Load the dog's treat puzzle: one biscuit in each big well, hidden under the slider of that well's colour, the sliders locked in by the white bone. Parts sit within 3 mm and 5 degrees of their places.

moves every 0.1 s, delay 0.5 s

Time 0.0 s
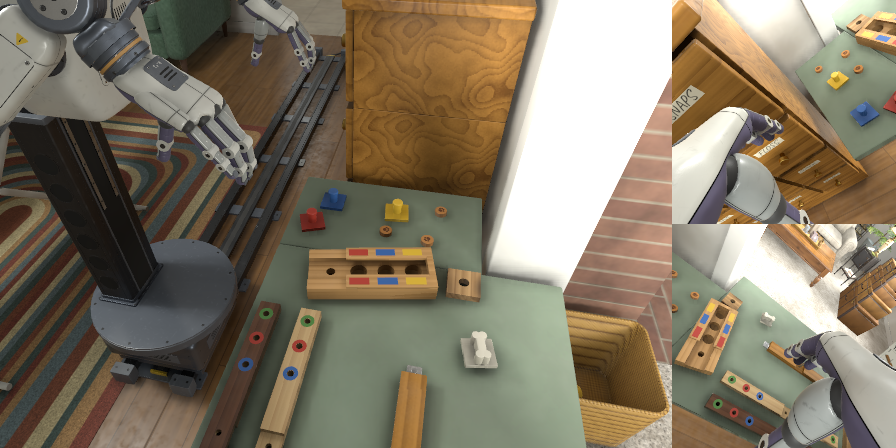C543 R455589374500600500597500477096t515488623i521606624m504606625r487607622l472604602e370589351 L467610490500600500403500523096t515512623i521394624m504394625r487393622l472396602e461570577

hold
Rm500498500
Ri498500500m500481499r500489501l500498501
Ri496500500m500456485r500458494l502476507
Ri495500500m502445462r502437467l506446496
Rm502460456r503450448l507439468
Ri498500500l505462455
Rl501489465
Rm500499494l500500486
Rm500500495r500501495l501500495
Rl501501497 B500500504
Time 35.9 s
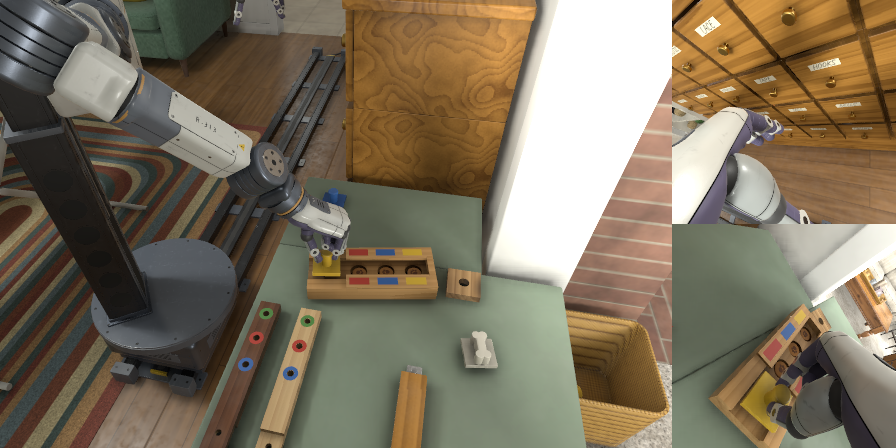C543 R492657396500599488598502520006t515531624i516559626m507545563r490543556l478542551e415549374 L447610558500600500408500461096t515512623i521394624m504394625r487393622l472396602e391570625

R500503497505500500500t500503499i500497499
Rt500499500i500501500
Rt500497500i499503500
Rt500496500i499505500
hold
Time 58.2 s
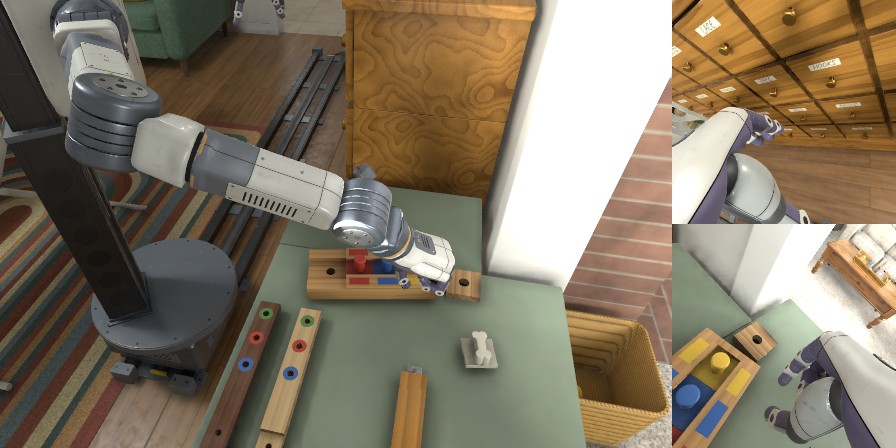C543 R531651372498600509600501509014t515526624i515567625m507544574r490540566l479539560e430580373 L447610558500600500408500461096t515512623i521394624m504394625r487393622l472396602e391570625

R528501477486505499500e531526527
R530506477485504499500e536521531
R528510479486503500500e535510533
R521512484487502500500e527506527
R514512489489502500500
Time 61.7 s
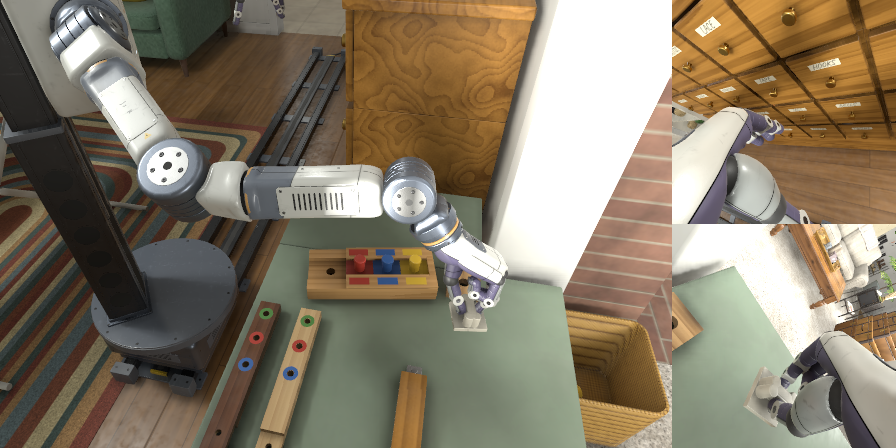C543 R545647360499596471600500497002t515535624i516559625m507544566r490540559l479541553e440608384 L447610558500600500408500461096t515512623i521394624m504394625r487393622l472396602e391570625

R451500533499500500500e469549517
R450500534r499502499e470543519
R449500535e471539520
R450501535e472534521
R451502535e472531522
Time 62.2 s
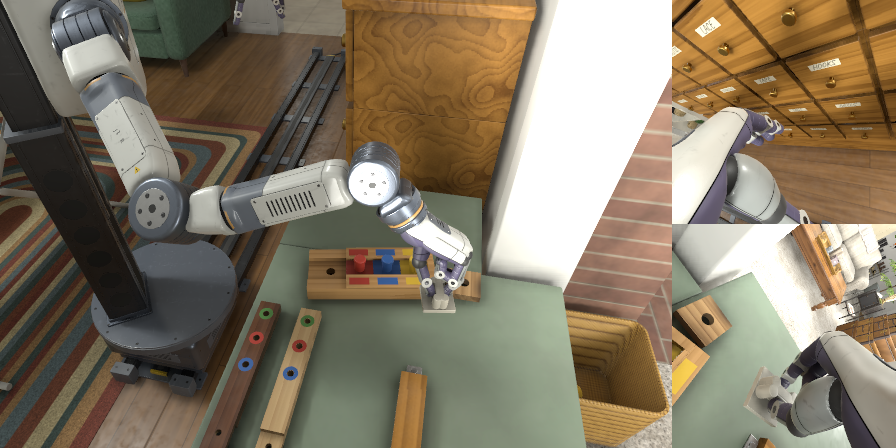C543 R533645367500596470600499498002t515535624i516559625m507545563r490541557l478542551e433621385 L447610558500600500408500461096t515512623i521394624m504394625r487393622l472396602e391570625

R455506533e472527523
R463514528e474526526
R474519521e476521523
R484521514500499500500e480515517
R492516508500499500500e485508509
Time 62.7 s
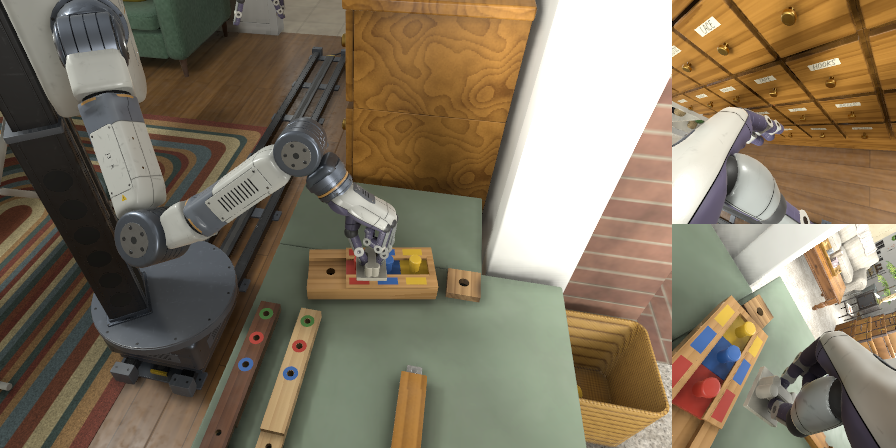C543 R505645386501595469600498498002t515535624i516559625m507545563r489543556l478542551e414646397 L447610558500600500408500461096t515512623i521394624m504394625r487393622l472396602e391570625

R497509504
R500502501
hold
hold
R501505500
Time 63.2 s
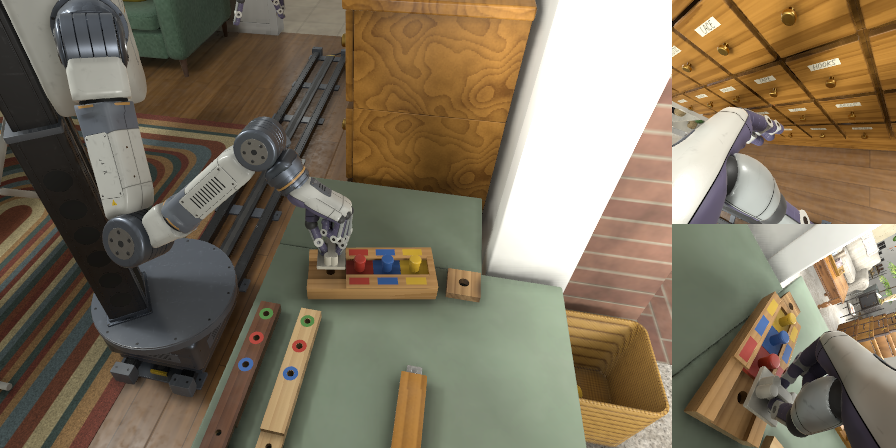C543 R493654395501595469600499498002t515535624i516559625m507545563r489543556l478542551e402656407 L447610558500600500408500461096t515512623i521394624m504394625r487393622l472396602e391570625

R501511501501500500500
R500512501
R500510500
R500508500
R500508500
R500507500
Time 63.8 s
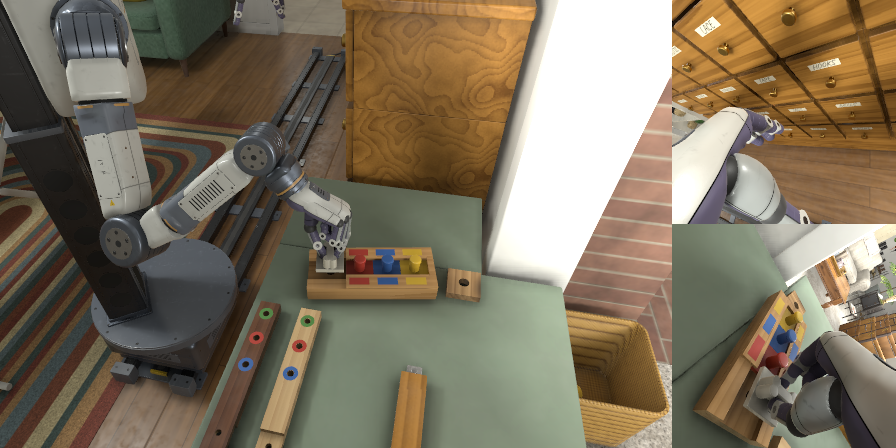C543 R493656395501595470600499499002t515535624i516559625m507545563r489543556l478542551e401656408 L447610558500600500408500461096t515512623i521394624m504394625r487393622l472396602e391570625

R500505500
R500503501
hold
R500500500
hold
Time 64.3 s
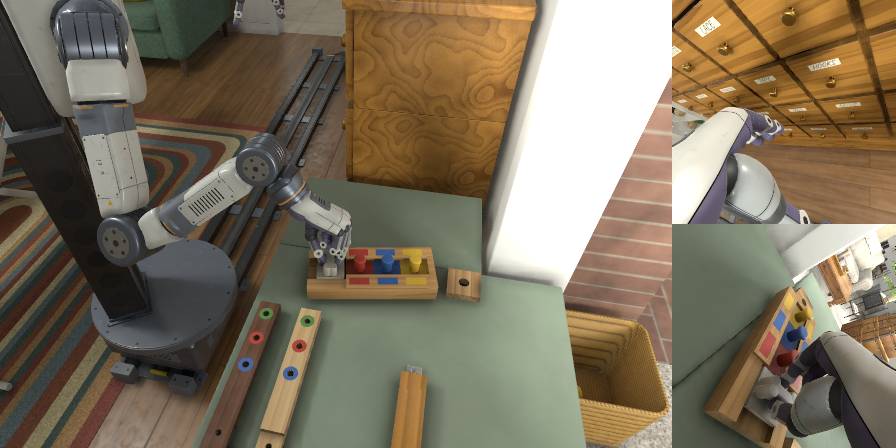C543 R493660395501595470600499499002t515535624i516559625m507545563r489543556l478542551e400657409 L447610558500600500408500461096t515512623i521394624m504394625r487393622l472396602e391570625

hold
Rt501505499i501495499
R500498500t499500500i500500501
R500491500t500498500i500502500
R499483500t500496500i500504500
R495470499t500489500i499510499m500500502r500499502l500499501e511493489
R488461498m500497504r501496503l500499503e512491486
R476459496m500500505r500499505e504492487
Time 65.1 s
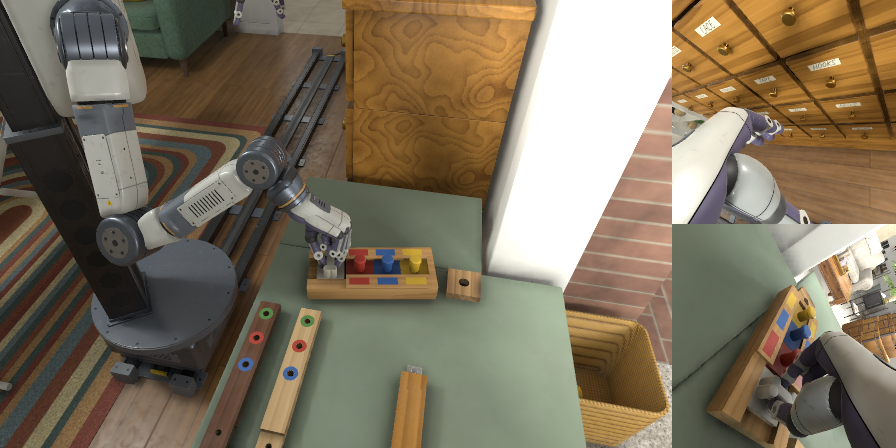C543 R493661395501595470600499499003t515534624i516559625m507545563r489543556l478542551e399657410 L447610558500600500408500461096t515512623i521394624m504394625r487393622l472396602e391570625

R465464495500500500500m499500506r500499503l501499505e495495491
R463473495m499500506r500501505e490498494
R470482496m500500502l500500503e491499496
R483491498m500500502r500501503l500500502
R494497499m500500502r500500502
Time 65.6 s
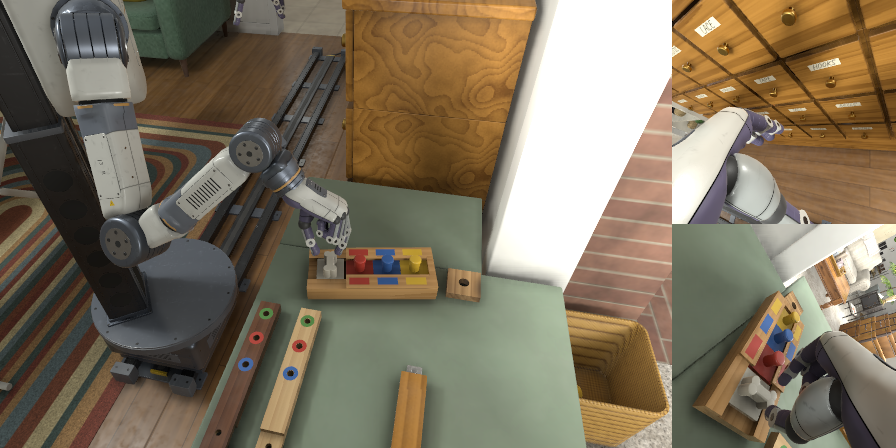C543 R489648395501595470600498499017t515524624i515569625m507543566r490541558l478541553e403654405 L447610558500600500408500461096t515512623i521394624m504394625r487393622l472396602e391570625

Rm500500502
Rm500500502r500499501l501500501
Rr500499501
Rl500499501
Rl500499501
